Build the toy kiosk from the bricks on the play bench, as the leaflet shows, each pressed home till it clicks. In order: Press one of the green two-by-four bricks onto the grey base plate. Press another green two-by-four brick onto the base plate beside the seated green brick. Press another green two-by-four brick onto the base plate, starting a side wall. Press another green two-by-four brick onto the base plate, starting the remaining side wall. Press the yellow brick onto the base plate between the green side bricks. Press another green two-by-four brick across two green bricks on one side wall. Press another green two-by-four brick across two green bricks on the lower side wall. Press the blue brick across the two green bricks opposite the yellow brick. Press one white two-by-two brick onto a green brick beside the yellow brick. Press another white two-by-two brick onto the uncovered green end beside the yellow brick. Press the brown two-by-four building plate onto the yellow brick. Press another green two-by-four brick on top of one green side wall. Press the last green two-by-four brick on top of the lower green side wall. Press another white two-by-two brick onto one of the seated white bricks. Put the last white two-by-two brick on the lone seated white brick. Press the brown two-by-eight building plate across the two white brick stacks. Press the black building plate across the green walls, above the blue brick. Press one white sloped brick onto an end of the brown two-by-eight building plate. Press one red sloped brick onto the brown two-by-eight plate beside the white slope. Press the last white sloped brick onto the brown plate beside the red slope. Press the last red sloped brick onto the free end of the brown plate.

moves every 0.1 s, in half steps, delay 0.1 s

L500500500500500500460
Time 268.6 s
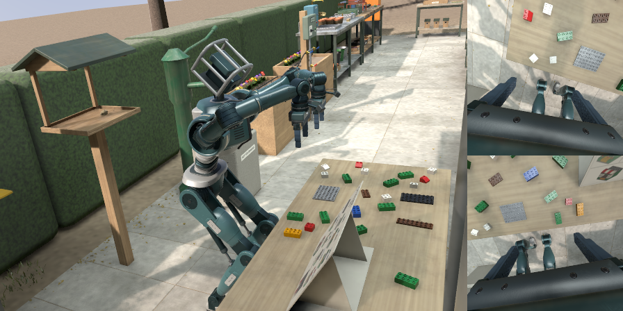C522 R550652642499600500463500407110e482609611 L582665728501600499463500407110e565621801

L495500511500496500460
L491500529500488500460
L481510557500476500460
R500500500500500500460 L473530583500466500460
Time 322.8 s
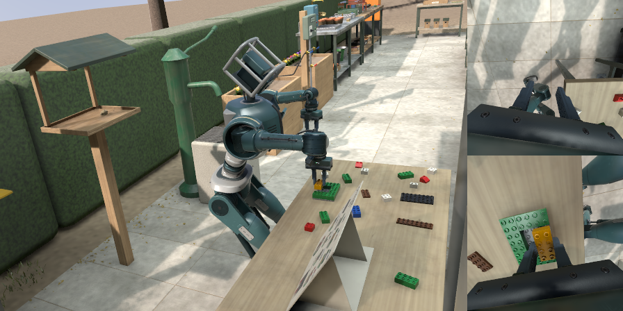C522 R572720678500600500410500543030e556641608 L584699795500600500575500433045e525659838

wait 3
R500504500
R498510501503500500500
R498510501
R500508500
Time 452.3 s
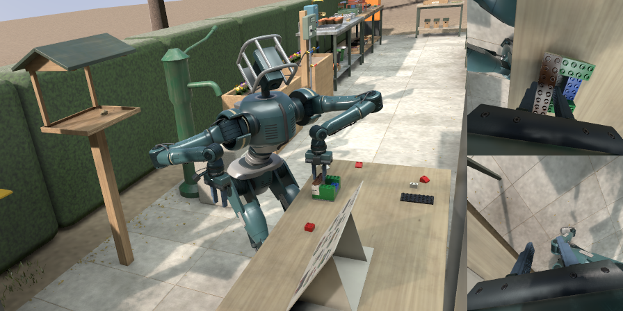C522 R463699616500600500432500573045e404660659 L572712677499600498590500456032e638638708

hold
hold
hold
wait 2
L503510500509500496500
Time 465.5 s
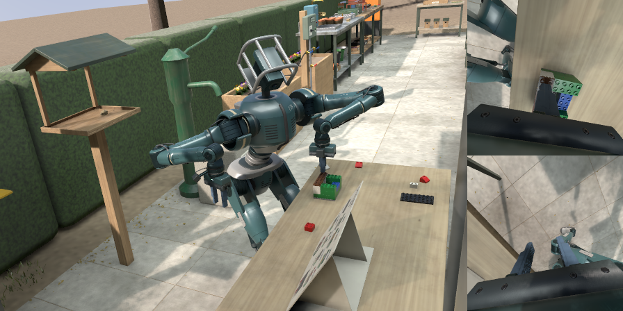C522 R464699616500600500432500573045e404660659 L578709690500600500589500455000e644635722

L500518500
L500524500
L498524501
L500528500
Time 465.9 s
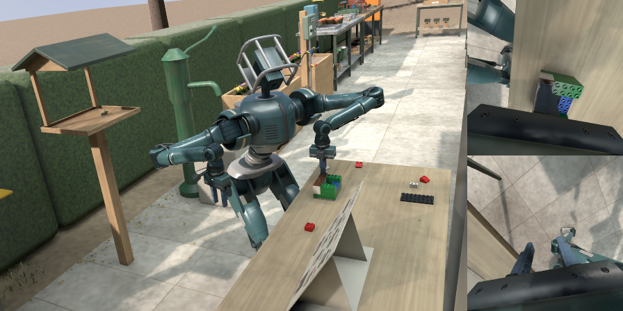C522 R464699616500600500432500573045e404660659 L578711690500600499589499455000e644637721

L500530500
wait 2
L500514500
L499498498
L494486492
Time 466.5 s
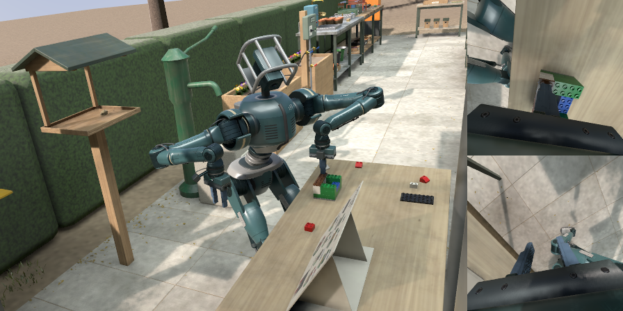C522 R463700616500600500432500573045e404660659 L578711690500600500589500455000e644637722

L488480479
L477484453
L468492430e465490429
L461500420e458494422
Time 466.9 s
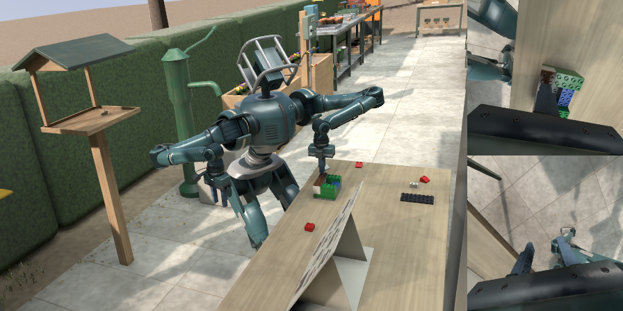C522 R464699616500600500432500573045e404660659 L576708685500600500589500455000e642635716

L460504423
L472506446
L488506472
L496510491
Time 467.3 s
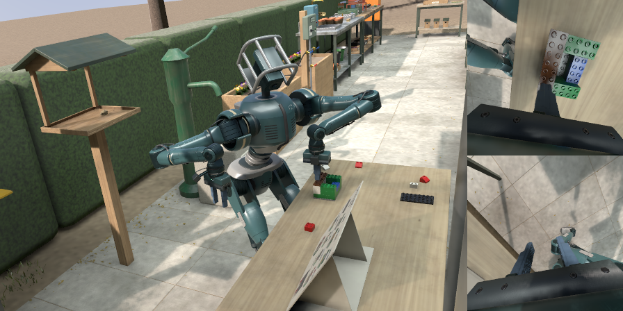C522 R464699616500600500432500573045e404660659 L568708670500600501589500455000e634635702

L499514498
L500520500
L501524502
L501526502
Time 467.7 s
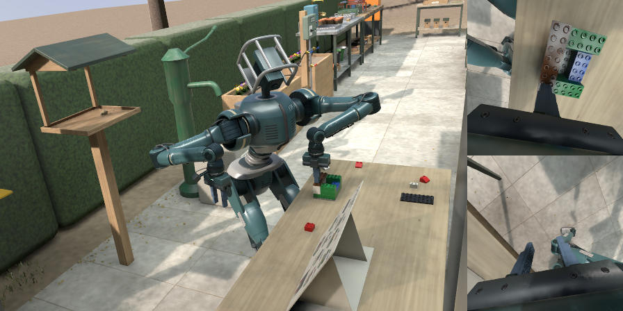C522 R464699616500600500432500573045e404660659 L567711669500600500589500455000e633637700

L501532502
hold
hold
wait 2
L501512502
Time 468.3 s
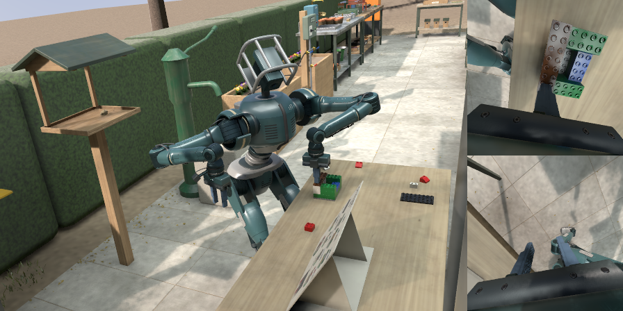C522 R463699616500600500432500573045e404660659 L567711669500600499589500455000e633637701

L504492499503502500540
L518476497500508500540
L538464491500516500540
L572466484500530500540
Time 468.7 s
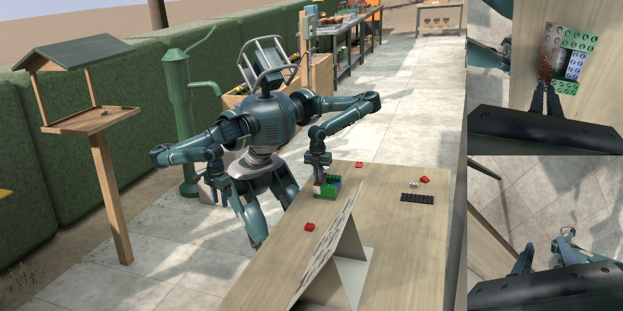C522 R464699616500600500432500573045e404661659 L570708668500600500587500451013e634636702

L600474476500544500540
L620488472500554500540
L626502470501558502537e530508564
L630508470500558500500e522512553
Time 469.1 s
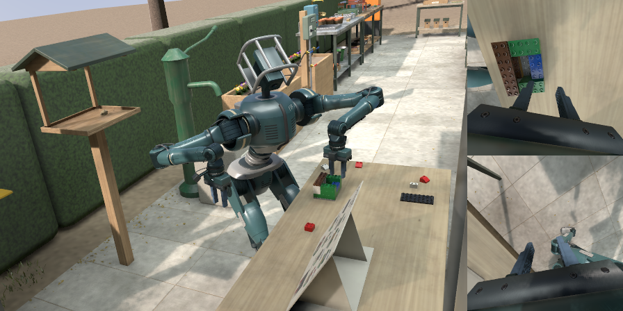C522 R464699616500600500432500573045e404660659 L592703663500600500566500425049e641635715

L630510470500560500500e516512540
L631510471500560500500
L630510470500560500500
L627510469500560500500
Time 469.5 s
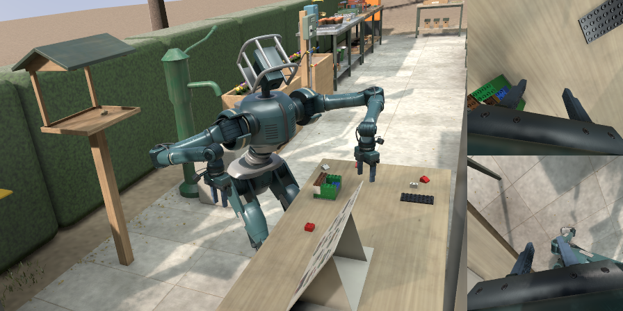C522 R464699616500600500432500573045e404660659 L621705656499600500529501404072e646638725

L629510468499560498500
L629512468499558498500
L626516470500558500500
L611528471500552500500
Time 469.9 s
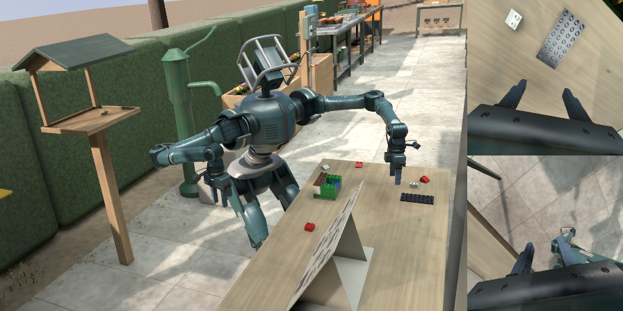C522 R464699616500600500432500573045e404660659 L649707649500600501486501401072e646641724

L595540475499544498500
L562542483499530498500
L531536488499518498500
L511522492
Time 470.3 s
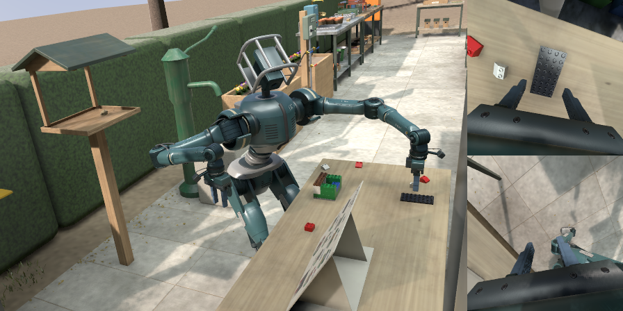C522 R464699616500600500432500573045e404660659 L667715645499600501459500409072e642648715

hold
hold
hold
hold
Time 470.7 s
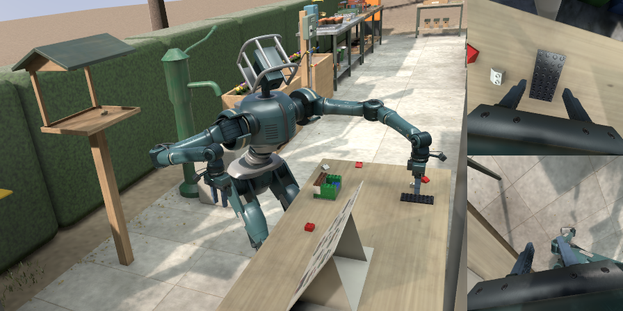C522 R464699616500600500432500573045e404660659 L667717644500600500457500410072e642649714

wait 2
L500520497
L500538497
L502542499
L500534500
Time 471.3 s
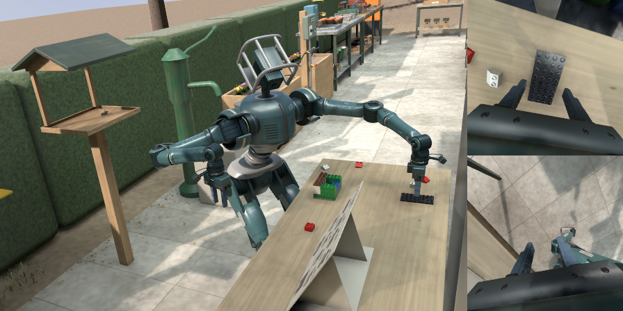C522 R464699616500600500432500573045e404660659 L668721644500600500458500409072e641651713

L500524500
L500518500
L500510500
L500504500498500501460
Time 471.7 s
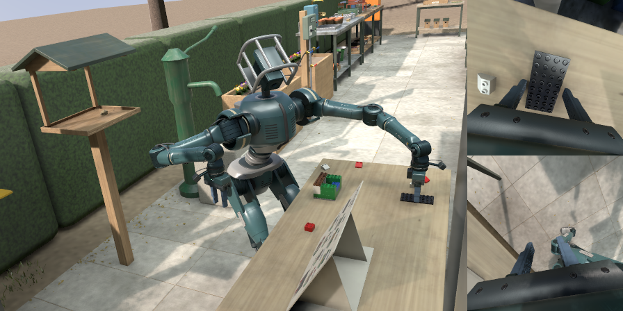C522 R464699616500600500432500573045e404660659 L668726644500600501457500410072e640654712

L500500500500500500460
L500500500500500500460
L500500500500500500460
L500500500500500500490
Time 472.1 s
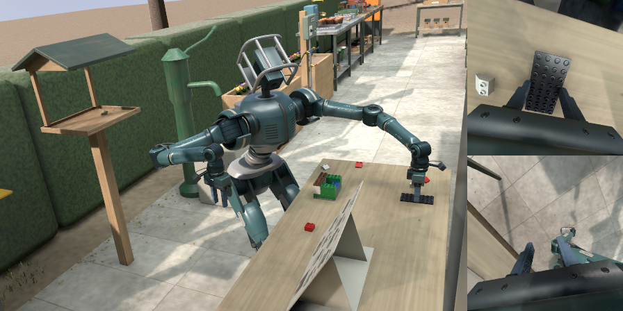C522 R464699616500600500432500573045e404660659 L668727644500600500457500410057e640655712

L500500500500500500490
L500500500500500500490
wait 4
L500472500
L494446502500496500500
L462436512499480498500
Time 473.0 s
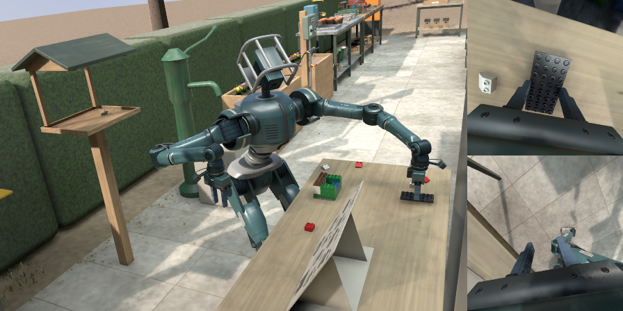C522 R464699616500600500432500573045e404660659 L668723644500600500458500409057e640654712

Re498500501 L425442526500462500500e525452556
L396456536500446500500
L375474544501434502500
L364484547501428502500
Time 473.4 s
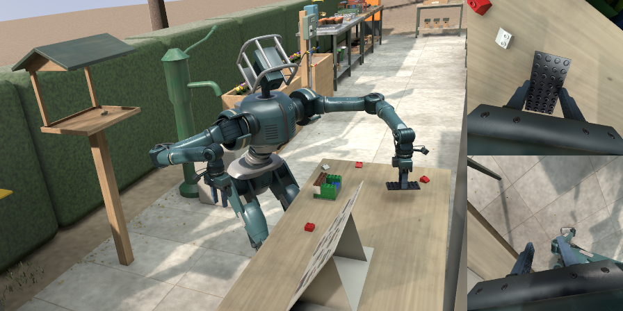C522 R464699616500600500432500573045e404660659 L650713650501600499488500401057e645644723

L362484548501426502500
L362482548501426502500
L362484548500428500500e498480501
L364484547500428500500e494480485
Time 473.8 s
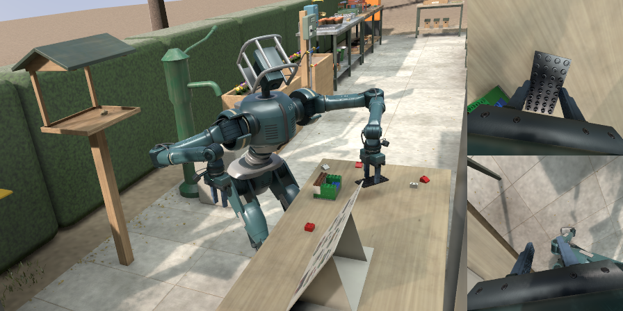C522 R464699616500600500432500573045e404660659 L621709661501600500541499409057e647641730

L364484547501428502500e492480474
L373486543501432502500
L388492539501440502500
L417504529501456502500
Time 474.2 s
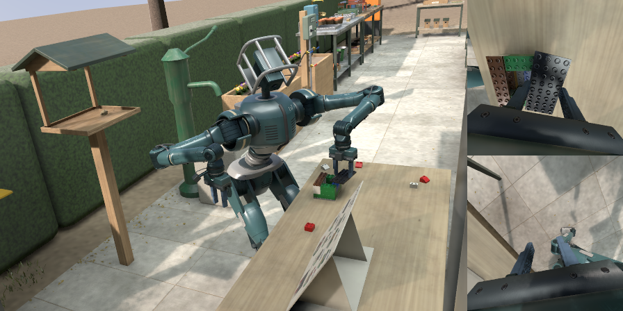C522 R464699616500600500432500573045e404661659 L593706670501600500580499441057e645636725

L450516516501474502500
L477514506501488502500
L492506503
hold
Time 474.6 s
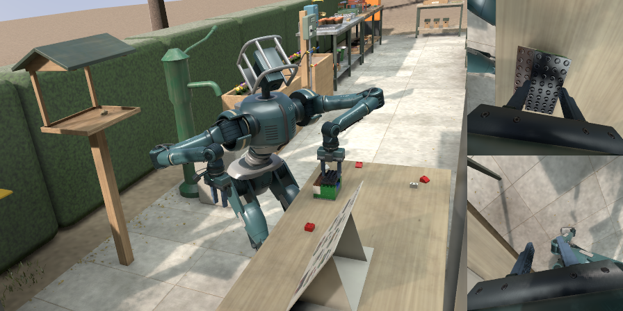C522 R464699616500600500432500573045e404660659 L584708674500600500589500455057e643637718

hold
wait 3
L502504499
L502510499
L500512500
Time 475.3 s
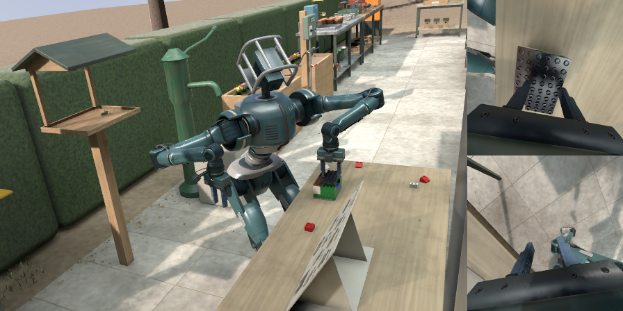C522 R464699616500600500432500573045e404660659 L584709674500600500589500455057e643637718

L498510501
hold
hold
L500500500
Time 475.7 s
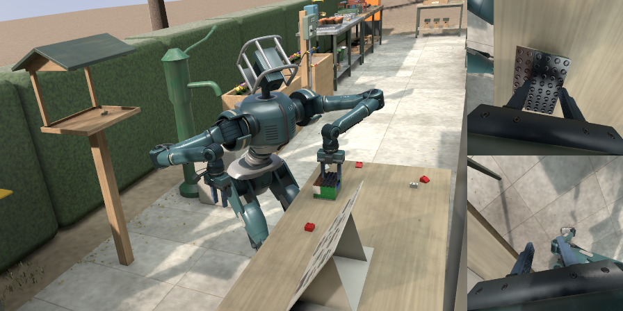C522 R464699616500600500432500573045e404660659 L584710674500600500589500455057e643638718

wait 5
L500502500
L498504501
L498504501
L498506501
L500510500
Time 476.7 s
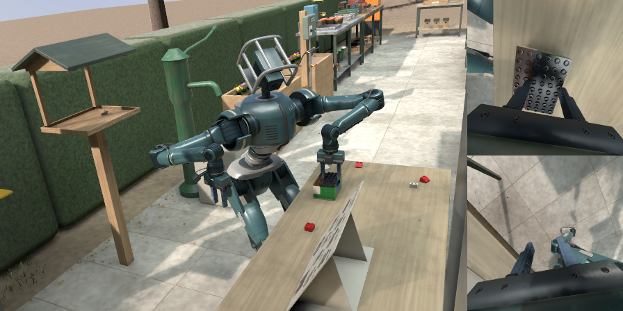C522 R464699616500600500432500573045e404660659 L584711674500600500589500455057e643639718

L500512500
hold
L500514500
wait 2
L500506500
L500500500500500500510
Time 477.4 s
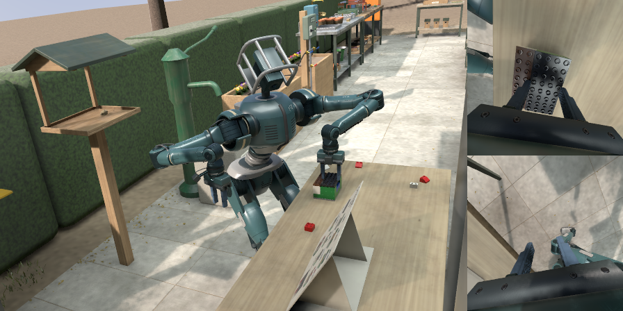C522 R464699616500600500432500573045e404660659 L584711674500600500589500455057e643639717

L500500500500500500508
hold
hold
L500498500
L500490500
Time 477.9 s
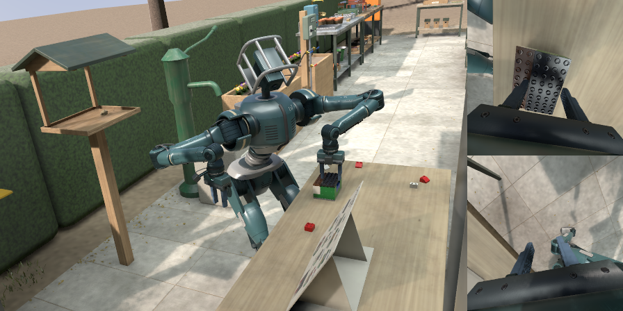C522 R464699616500600500432500573045e404661659 L584711674500600500589500455065e643639717

L503482508500500500460
L522486541500500500460
L535496571500500500460
L526502555500500500460
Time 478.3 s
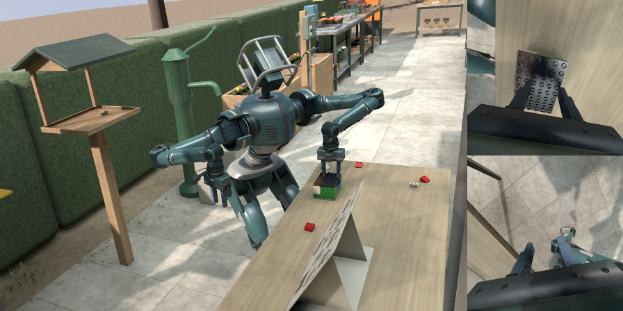C522 R464700616500600500432500573045e404660659 L586708677500600500589500455047e644638722

L509502520500500500462
hold
hold
hold
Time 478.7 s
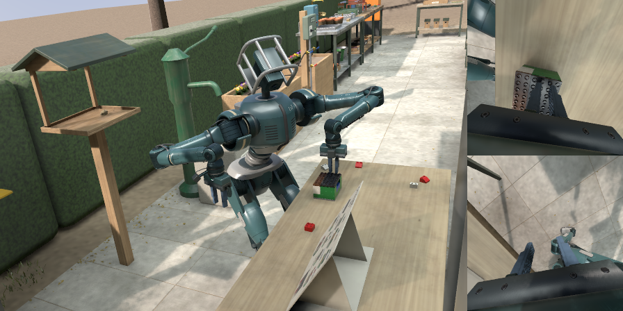C522 R464699616500600500432500573045e404660659 L589709684500600500589500455011e647638731

hold
hold
hold
L500506500
L500514500e498500494
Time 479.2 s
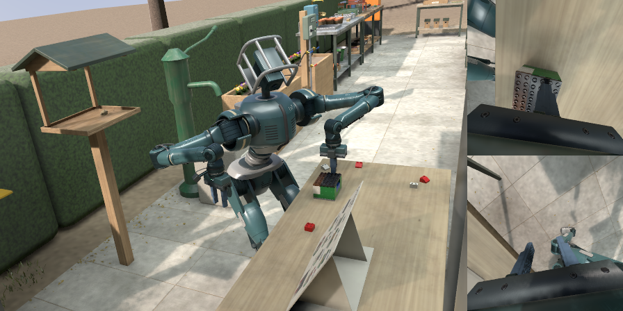C522 R464699616500600500432500573045e404660659 L589709685500600500589500455000e647638730

L500522500
L500526500
L500530500
L500528500
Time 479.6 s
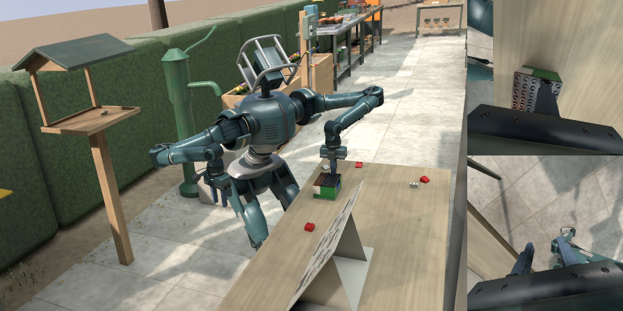C522 R464699616500600500432500573045e404660659 L589710684500600499589500455000e647639730

L500510500
L497490492
L480486458
L460488423
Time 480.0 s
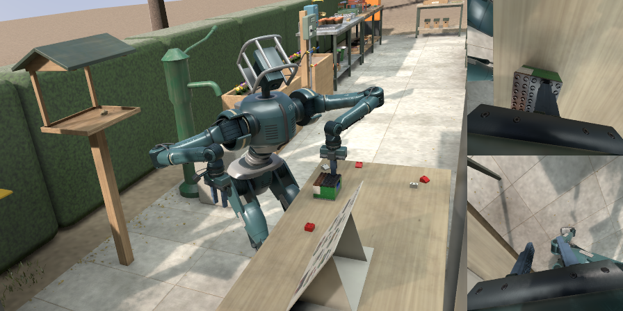C522 R464700616500600500432500573045e404660659 L589710684500600500590500455000e647639729

L449496404e460494394
L453498409e451494402
L471504442
L491512480
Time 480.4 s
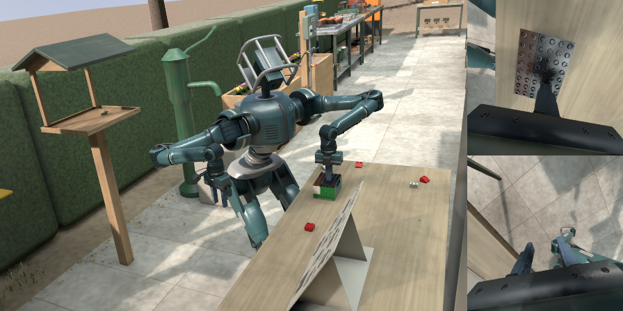C522 R464699616500600500432500573045e404660659 L579709666500600501589500455000e639637709

L502520499
L501526502
L501532502
L501532502
